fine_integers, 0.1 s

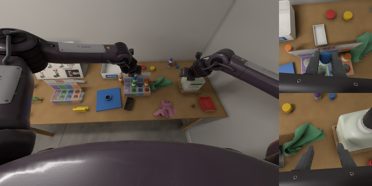R 587 -302 212, 54 -4 -84, -9 -100 -1, 50. L 618 33 216, 58 -10 -81, -17 -98 0, 24. Base. Head 0 57. Camera 127 -1 720, 54 0 -84, 0 -100 0
58685,-30247,21243,29923,-1331,8896,4973,61825,3262,21570,29268,-2570,9568,2386,0,0,0,8,10011

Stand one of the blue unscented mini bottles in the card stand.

58698,-30256,21256,29924,-1327,8899,4973,62564,-353,18878,29099,-3202,9495,1877,2,-4,-1,2,10012
